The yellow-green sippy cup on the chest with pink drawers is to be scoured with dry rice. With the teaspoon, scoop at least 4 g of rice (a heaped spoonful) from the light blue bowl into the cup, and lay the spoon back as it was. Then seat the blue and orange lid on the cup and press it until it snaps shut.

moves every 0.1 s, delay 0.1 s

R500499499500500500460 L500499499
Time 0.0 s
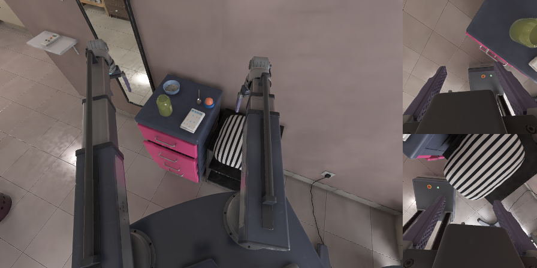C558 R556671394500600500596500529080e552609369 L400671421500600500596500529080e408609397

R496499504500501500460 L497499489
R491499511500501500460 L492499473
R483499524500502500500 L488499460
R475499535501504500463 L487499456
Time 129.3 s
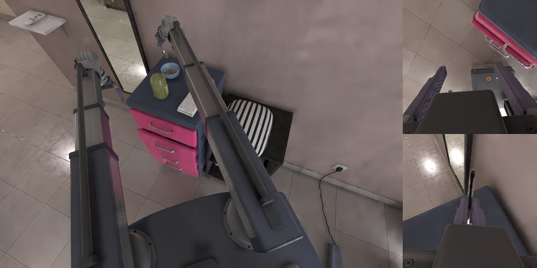C558 R444656500460574553580500560006e477609442 L395671404500600500596500529080e404609381

R500530499e497524504 L501530499e500524500
R500528499e498524503 L500529499e500524500
R500526499e499523501 L500528499e500523500
R501525499e500523500 L500528499e500523500
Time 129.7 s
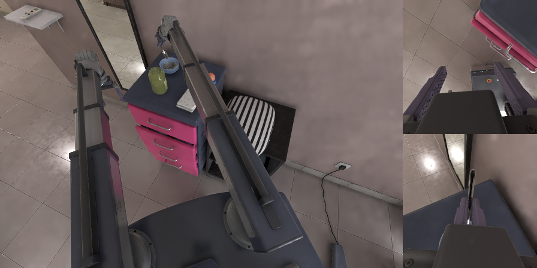C558 R444656500461576552580500560006e477609443 L396672404500600500596500529080e404609380

R501525499e500524501 L500529499e500524500
R501523499e501523499 L500526499e500523500
R500517499e502522497 L501520499e500522500
R500509499e501513498 L501511499e500513500
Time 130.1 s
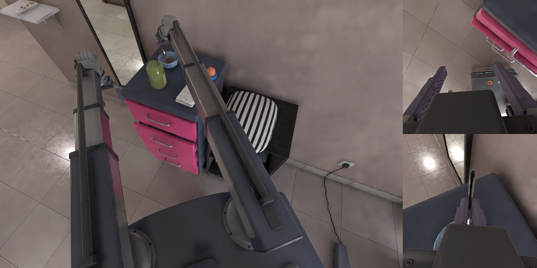C558 R444656500461575553580500560006e477609443 L395672404500600500596500529080e404609380

hold
hold
hold
R501499499500500500500
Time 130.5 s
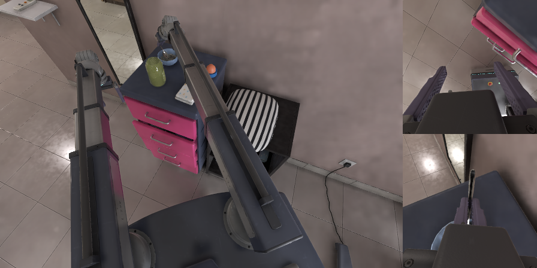C558 R444656500460574554580500560006e477609442 L396672404500600500596500529080e404609380

R502502497498500499500
R504504495497500497500
R505505493497500497500
R506503490497500498500
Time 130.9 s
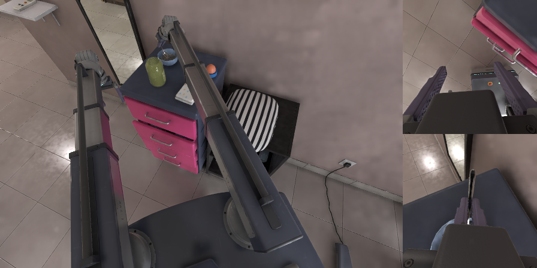C558 R445657499461576552580500560006e477609443 L396672404500600500596500529080e404609380

R508501489
R509499488
R509498488
R509498488
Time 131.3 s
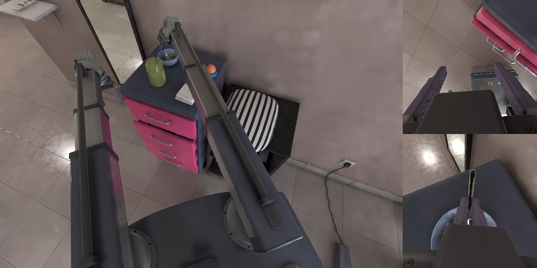C558 R448658495463578550580500560006e479609440 L396672404500600500596500529080e404609380

R508498489
R507498490
R507497491501500500500
R506495492502500501500
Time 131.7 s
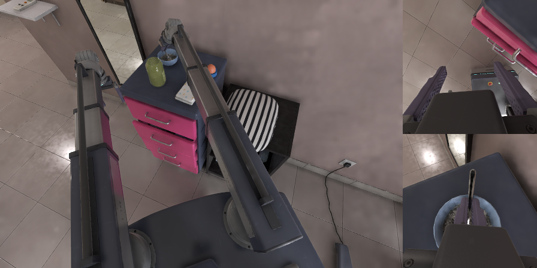C558 R451658491463578550580500560006e482609436 L396672404500600500596500529080e404609380

R505493493503500502500
R504493494503500503500
R504493496503500502500
R502495498
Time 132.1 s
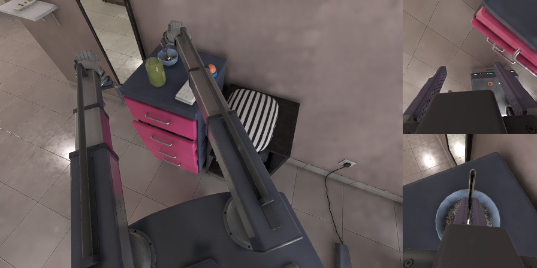C558 R453656488461575553580500560006e485609431 L396672404500600500596500529080e404609381

R499497501
R497499504
R495501506498500499500
R494503507497500498500
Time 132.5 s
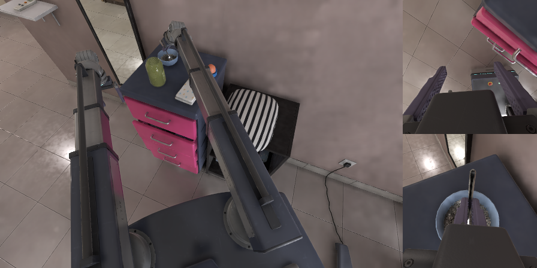C558 R453655489460574554580499560006e485609431 L396672404500600500596500529080e404609380

R495503506497500498500
R497502504
R499500502499500499500
R499499500
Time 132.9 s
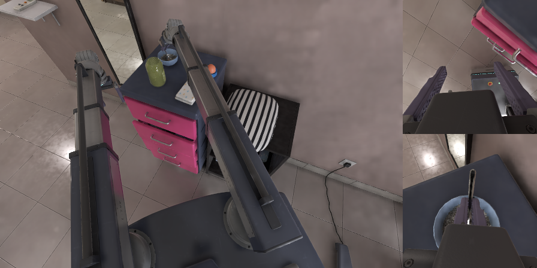C558 R451657491462577551580500560006e482609435 L396672404500600500596500529080e404609380

hold
hold
hold
hold
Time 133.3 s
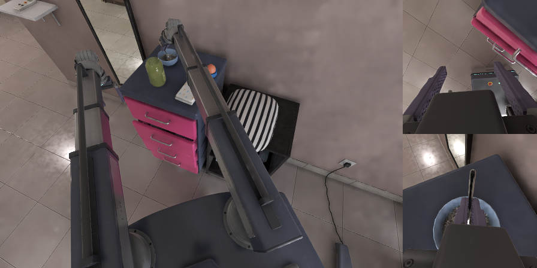C558 R450657492462577551580500560006e482609436 L396672404500600500596500529080e404609380

hold
hold
hold
R501496498 L500497499
R501492498e501494499 L500492499e500494500
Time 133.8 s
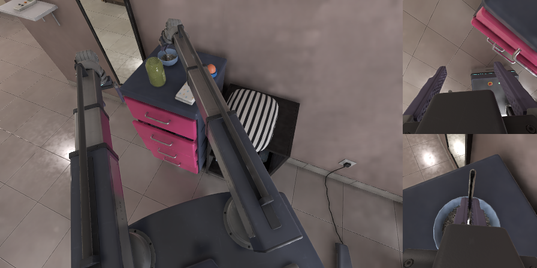C558 R450657492462577551580500560006e482609436 L396672404500600500596500529080e404609380

R501485499e500487500 L500485499e500487500
R500478500e500481500 L500478499e500481500
R500472499e501477499 L500472499e500477500
R500467499e503476496 L501467499e500476500
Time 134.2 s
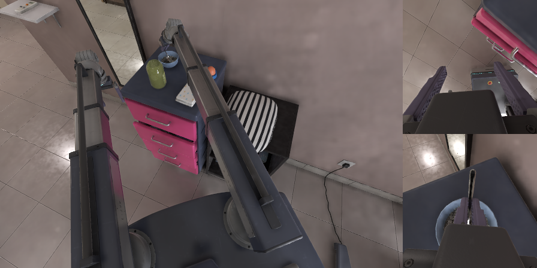C558 R450657492462577551580500560006e482609436 L395672404500600500596500529080e404609380

R501468499e503476496 L501468499e500476500
R501470499e501477499 L501469499e500477500
R500471499e501477499 L500469499e500477500
R500471499e500477499 L500468499e500477500
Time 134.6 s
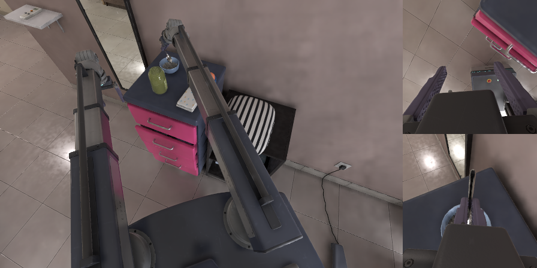C558 R450657492461576552580500560006e482609435 L396672404500600500596500529080e404609380

R500471499e501477499 L500468499e500477500
R500471499e501477500 L500468499e500477500
R500471499e500477500 L500468500e500477500
R501472499e500477500 L500469500e500477500
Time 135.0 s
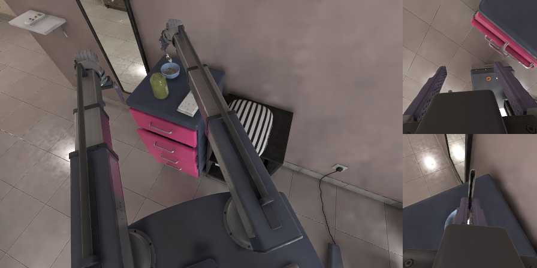C558 R450657491461576552580500560006e482609435 L395672404500600500596500529080e404609380

R501473499e500477501 L501471499e500477500
R501477499e498476503 L501475499e500476499
R500484499e498484503 L501482499e500484500
hold
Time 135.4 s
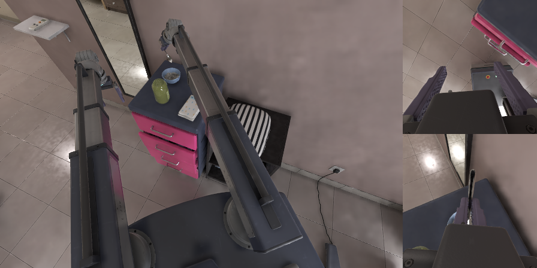C558 R450657491462577551580500560006e482609435 L395672404500600500596500529080e404609380

hold
hold
hold
R500503500497500498500
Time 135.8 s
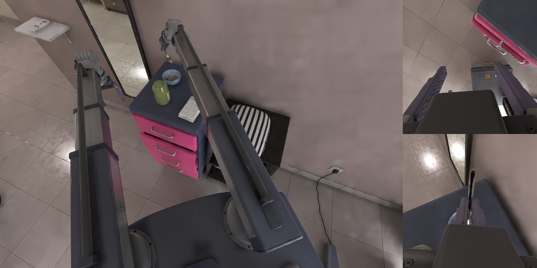C558 R450657491462577551580500560006e482609436 L396672404500600500596500529080e404609380

R499509500494500495500
R496513497491500493500
R494514491490500492500 L500499499
R490514482489500492500
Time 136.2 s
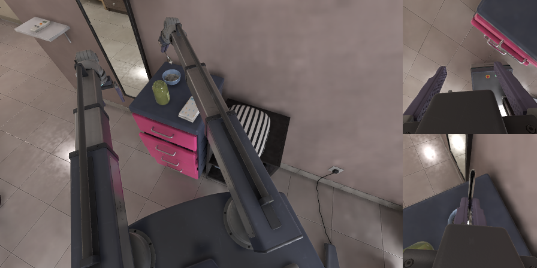C558 R450661491466583545580500560006e479609439 L396672404500600500596500529080e404609380

R488512472489500492500
R486508462492500494500
R485504455495500496500
R485501451497500498500
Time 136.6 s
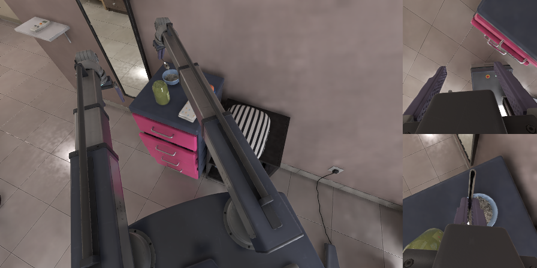C558 R445666484475591534580500560006e469609437 L395672404500600500596500529080e404609380

R485500452
R487499457
R488499464
R492498474
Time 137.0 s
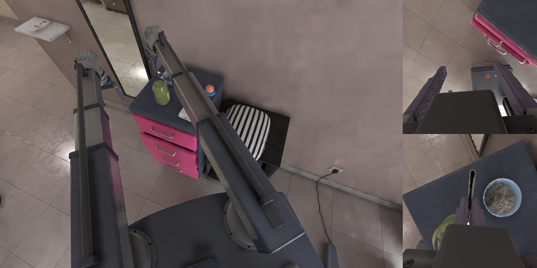C558 R438667463477593530580500560006e463609421 L395672404500600500596500529080e404609381

R495498482501500501500
R499494491504500503500
R500489496508500506500
R502484497512500509500
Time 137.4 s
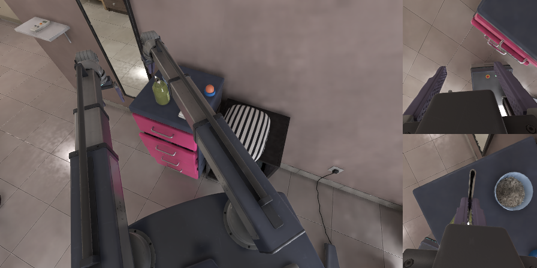C558 R436667455477592531580500560006e462609412 L395672404500600500596500529080e404609381

R503480496514500511500
R503479496513500510500
R503481497511500508500
R502487498507500505500
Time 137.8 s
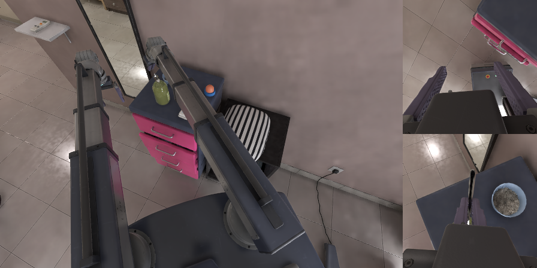C558 R436659454465581547580500560006e470609402 L395671404500600500596500529080e404609381

hold
hold
hold
hold
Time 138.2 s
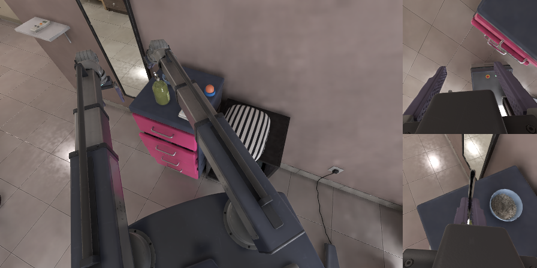C558 R437657454461576552580500560006e472609399 L395671404500600500596500529080e404609381

hold
hold
hold
R500501499 L500501499
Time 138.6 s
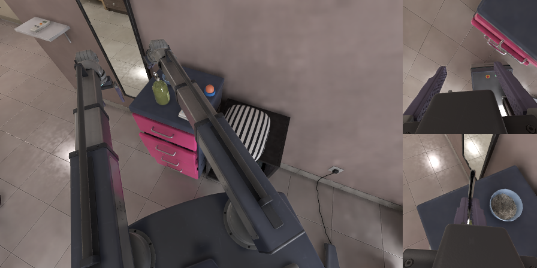C558 R437657454461576552580500560006e472609399 L395671404500600500596500529080e404609381

R500508499e500509501 L500508499e500509500
R500517500e500517501 L501517499e500517500
R501523500e500523501 L501523500e500523500
R501523500e501524501 L501524500e500524500
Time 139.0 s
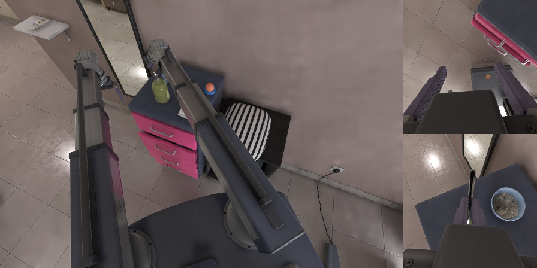C558 R436657454461576552580500560006e472607399 L396671404500600500596500529080e404607381

R501519499e501521500 L500519500e500521500
R500511499e500513500 L500511499e500513500
hold
hold
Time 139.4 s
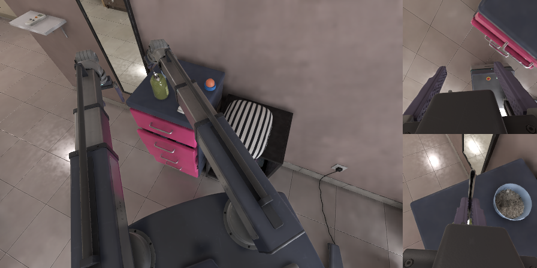C558 R437657454461576552580500560006e472608399 L395672404500600500596500529080e404608381

R501497499
R501493499503500503500
R501487498506500505500
R502481497509500507500
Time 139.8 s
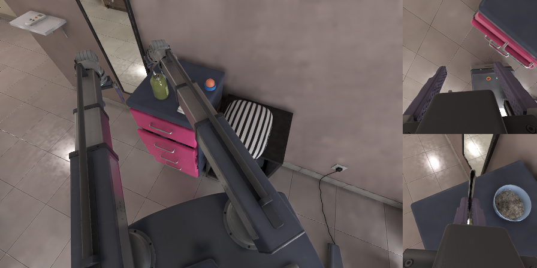C558 R437655454460574554580500560006e472609398 L395672404500600500596500529080e404609381

R502476497511500508500
R502473497513500510500
R502470497513500510500
R503469496513500510500
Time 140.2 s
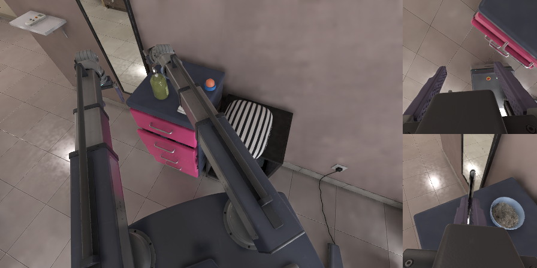C558 R437646453452560564580500560006e477609391 L395671404500600500596500529080e404609381

R505468494513500510500
R506466492513500510500
R507465491514500510500
R507467492513500510500
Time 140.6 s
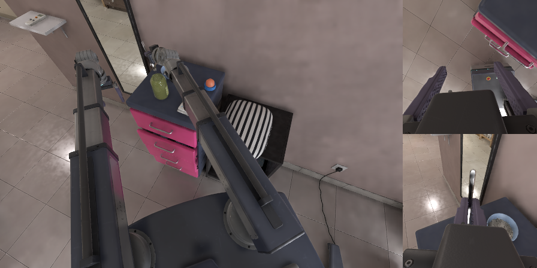C558 R439634451445540573580500560006e483609383 L395671404500600500596500529080e404609381

R506471493511500508500
R503482496506500505500
hold
R500498499
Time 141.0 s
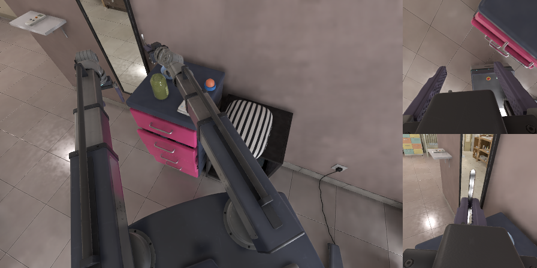C558 R441625448442525577580500560006e487609377 L395671404500600500596500529080e404609381

hold
hold
hold
hold
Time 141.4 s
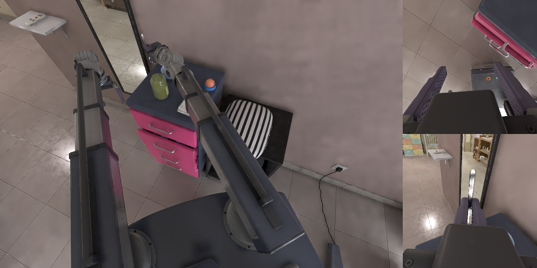C558 R441625448442525577580500560006e487609377 L395671404500600500596500529080e404609381

R504503504499501499500
R509509510496502497500
R517517518493504495500
R523523524490506493500
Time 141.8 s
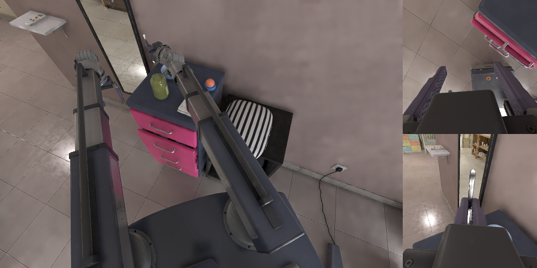C558 R443627451444529577581500559006e488609379 L395671404500600500596500529080e404609381

R528528527488508492500
R530529527487509492500
R532529525487509492500
R533529523486508492500
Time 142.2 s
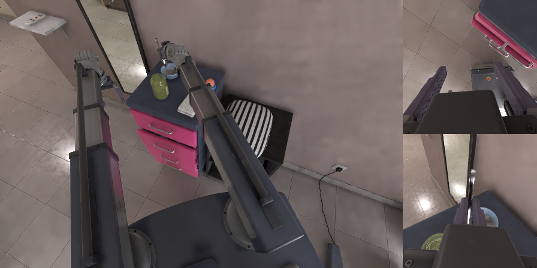C558 R454639462456547576587500549006e490609389 L395671404500600500596500529080e404609381

R532529521486508492500
R532527519485509493500
R531526516485509493500
R531524514485508494500
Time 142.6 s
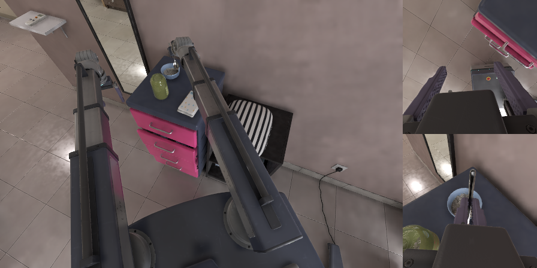C558 R467650470471566569592501539006e493609401 L395671404500600500596500529080e404609381

R530522512485508494500
R529521510485508494500
R528519508485508495500
R527518506485508496500
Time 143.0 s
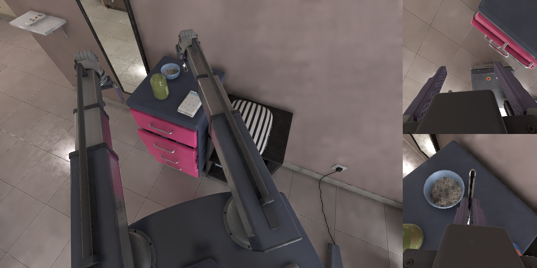C558 R479660475484581556596500528006e496609414 L395671404500600500596500529080e404609381

R525516504484508496500
R524514503485508496500
R523512502485508497500
R521511500484508497500
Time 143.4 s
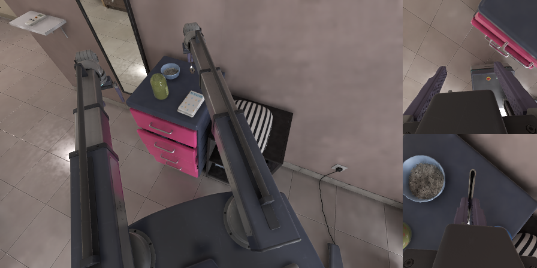C558 R490666477494592539599500517006e499609427 L395672404500600500596500529080e404609380

R518509499484508498500
R517507499484509498500
R515505498485508499500
R512503498486507499500
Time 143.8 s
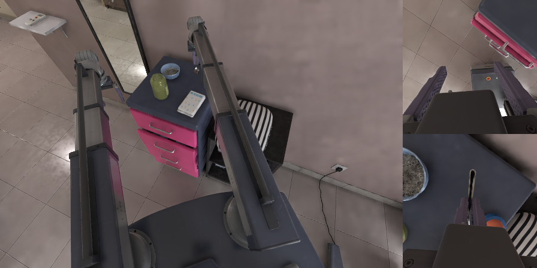C558 R497671477499598518600500505006e502609440 L395672404500600500596500529080e404609380

R508501497490505500500
R505499498493504500500
R503499498
hold
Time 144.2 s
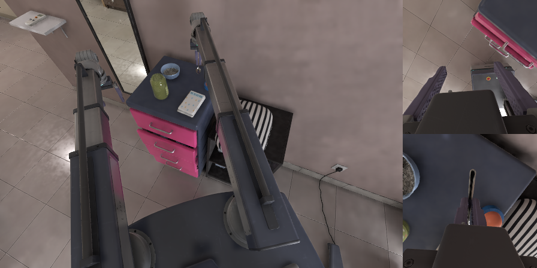C558 R500672477500600504600500498006e504609448 L395672404500600500596500529080e404609380

hold
hold
R500500499 L501501499
R500506499e500508500 L501506499e500508500
R500514499e500516500 L500514499e500516500
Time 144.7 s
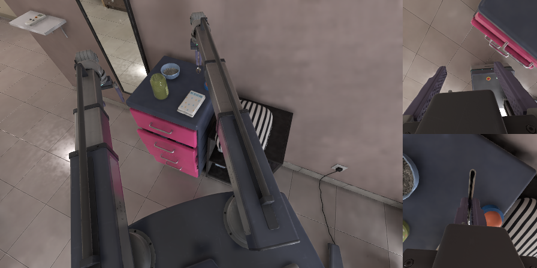C558 R500671477500600504600500498006e504608449 L396672404500600500596500529080e404608380

R500522499e500521501 L500523499e500521500
R500528499e500524501 L500528499e500524500
R500529499e500524501 L500529499e500524500
R500528499e500524501 L500528499e500524500
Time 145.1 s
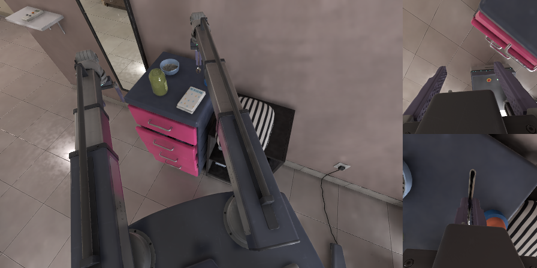C558 R500672476500600504600500498006e504609449 L395672404500600500596500529080e404609380

R500528499e500524501 L500528499e500524500
R500529499e500524501 L500529499e500524500
R500527499e500524501 L500527499e500524500
R500521499e500523500 L500521499e500523500
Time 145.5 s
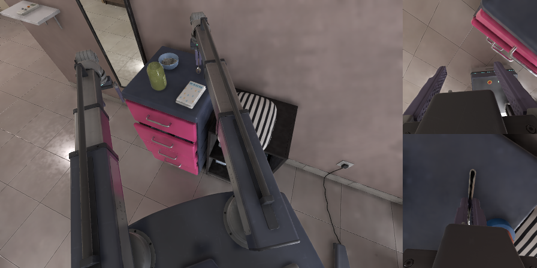C558 R500672476500600504600500498006e504607449 L395672404500600500596500529080e404607380

R500512499e500514500 L500512499e500514500
hold
hold
hold
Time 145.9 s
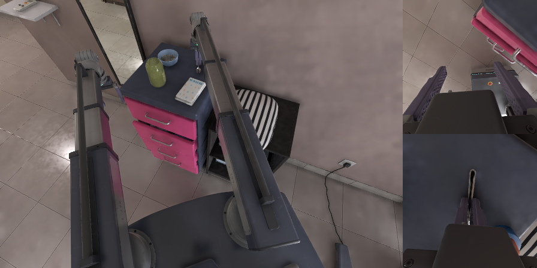C558 R500671476500600504600500498006e504609449 L395672404500600500596500529080e404609380

hold
R501499499500500500520
hold
hold
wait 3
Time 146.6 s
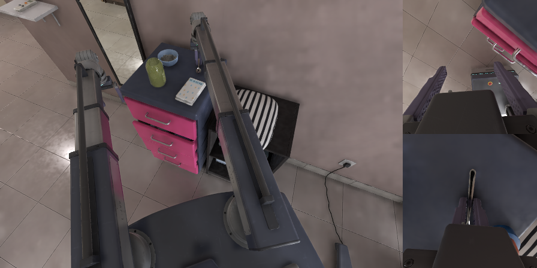C558 R500672476500600504600500498015e504609449 L395672404500600500596500529080e404609380

hold
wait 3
R500497500 L501497499
R500492500e500493501 L501492499e500493500
R500483499e500485500 L500483499e500485500
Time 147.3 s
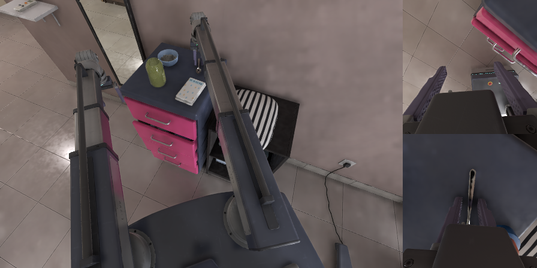C558 R500672477500600504600500498026e504609449 L395672404500600500596500529080e404609380

R500475498e500479499 L500475499e500479500
R500469499e500476499 L500470499e500476500
R500469499e500476500 L500469499e500476500
R500471499e500476500 L500471500e500476500
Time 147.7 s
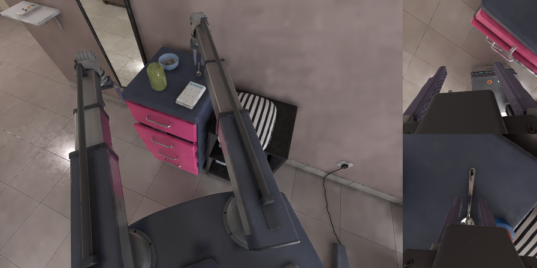C558 R500671477500600504600500498026e504609449 L395671404500600500596500529080e404609380

R500475499e500477501 L500476499e500477500
R500484499e500486501 L500484499e500486500
hold
hold
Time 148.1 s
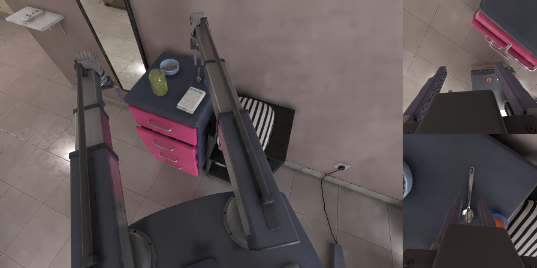C558 R500671477500600504600500498026e504609449 L395671404500600500596500529080e404609381

hold
hold
R517499480499500500540
R533499461498500500540
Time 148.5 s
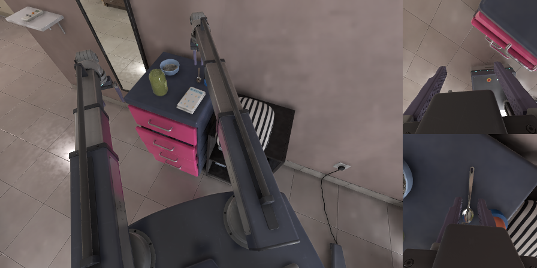C558 R500672476500600504600500498026e504609449 L395672404500600500596500529080e404609380

R542498450497500500540
R538498453497500500540
R524499470498500500540 L500499499
R510499488499500500538
